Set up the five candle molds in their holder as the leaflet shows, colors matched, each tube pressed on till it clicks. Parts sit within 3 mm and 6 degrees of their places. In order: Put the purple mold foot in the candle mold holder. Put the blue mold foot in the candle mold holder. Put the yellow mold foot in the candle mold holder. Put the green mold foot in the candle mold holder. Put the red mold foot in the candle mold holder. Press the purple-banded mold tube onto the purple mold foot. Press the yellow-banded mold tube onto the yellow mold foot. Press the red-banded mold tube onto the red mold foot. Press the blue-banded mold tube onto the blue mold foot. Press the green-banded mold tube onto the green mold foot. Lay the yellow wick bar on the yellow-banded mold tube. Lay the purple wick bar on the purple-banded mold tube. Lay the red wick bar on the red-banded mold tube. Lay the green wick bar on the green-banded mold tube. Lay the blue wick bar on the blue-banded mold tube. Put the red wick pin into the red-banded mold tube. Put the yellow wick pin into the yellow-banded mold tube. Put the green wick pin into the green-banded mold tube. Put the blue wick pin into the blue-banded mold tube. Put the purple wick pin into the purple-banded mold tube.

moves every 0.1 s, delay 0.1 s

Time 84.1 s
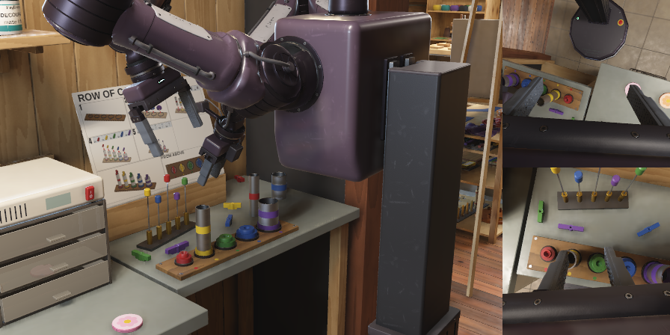C517 R475613609464590527546492588046e532509637 L467573536537593506446526420110e451506457

R522490548498488488500
R521495548497488489500e546509524
R521498548497487489500e542519523
R523500548497486489500e537520518
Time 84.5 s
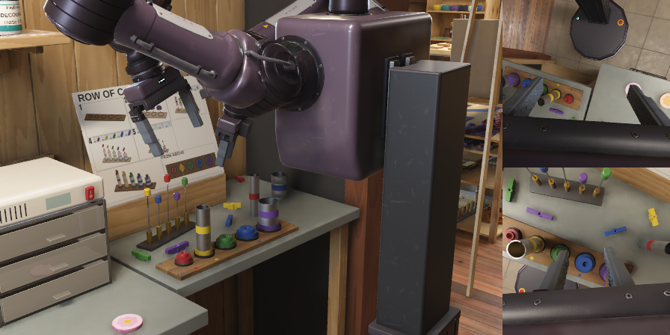C517 R484610630476596517527489596046e555507649 L468573537537593506446526420110e451506457

R523499549497486490500e530510510
R523499549497486490500e521508506
R522499548496486491500e514510505
R522500546495487491500e507507503
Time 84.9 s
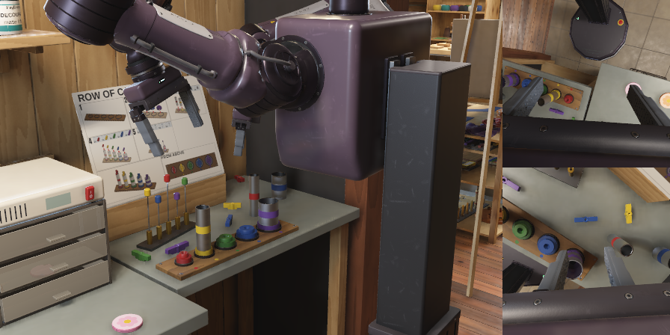C517 R493609652488599508505492600046e569513655 L468573537537593506446526420110e451506457

R520499544496488492500
R516498536497490494500
R512498525498492495500
R507499512499496497500
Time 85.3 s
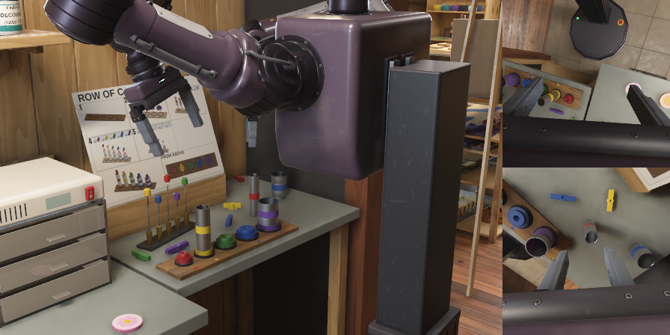C517 R501609669498600501488499599046e572515656 L468573537537593505446526420110e451506457

R503499503
R501499499
hold
hold
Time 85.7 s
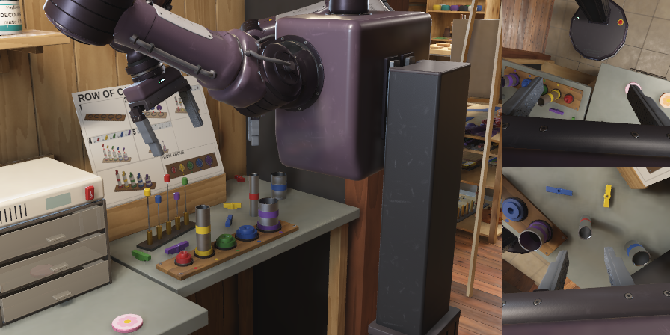C517 R502609671500600500486500599046e571515656 L468573537537593505446526420110e451506457

hold
R500500499
hold
R500499498
hold
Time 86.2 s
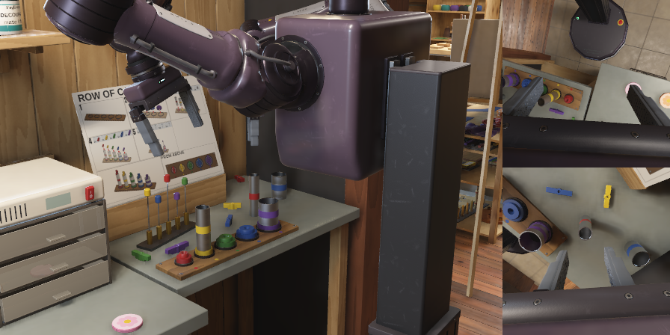C517 R502609671500600500486500599046e571515656 L468573537537593505446526420110e451506457

R501499499
hold
R501502500 L501502499
R501508499e496508499 L501508499e499507502
R501516499e496516499 L501516499e500516502
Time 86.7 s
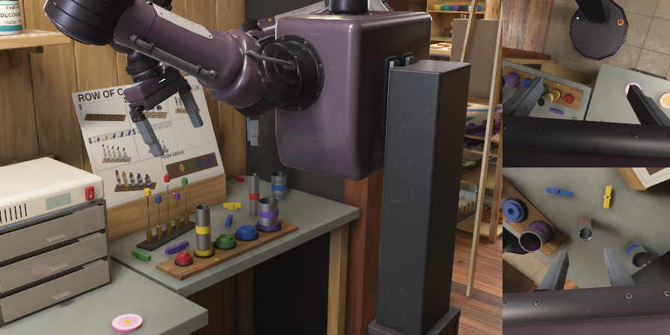C517 R502610671500600500486500599046e570515656 L468573537537593505446526420110e451506457

R501522499e497523500 L501522499e499521502
R501525499e496524501 L501525500e498521502
R502524500e496522500 L501523500e498520502
R501520500e497521500 L501521499e499520502
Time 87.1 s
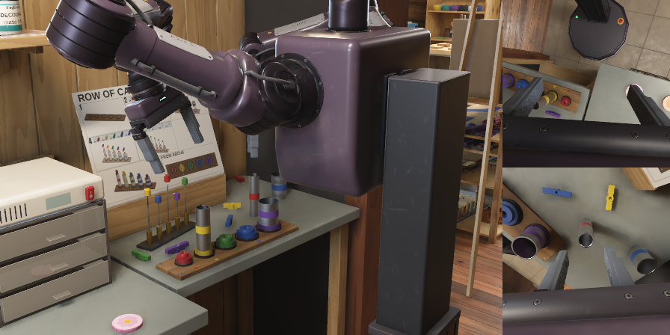C517 R502619671500600500486500599046e570523656 L468582537537593505446526420110e451515457

R501515499e498520499 L501516499e500518502
R501509499e498514499 L502509499e501512502
R501502499 L501502499
hold
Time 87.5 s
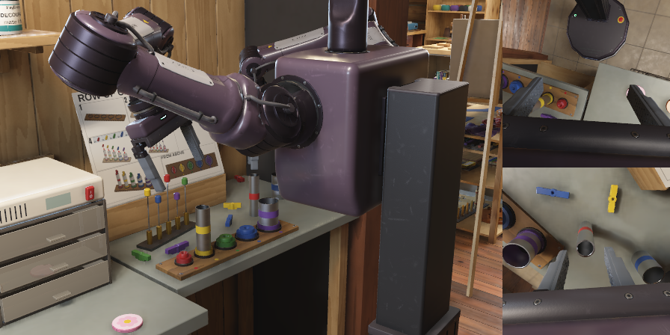C517 R501626671500600500486500599046e570531655 L468590537537593505446526420110e451523457

L501500499
hold
hold
R502505499
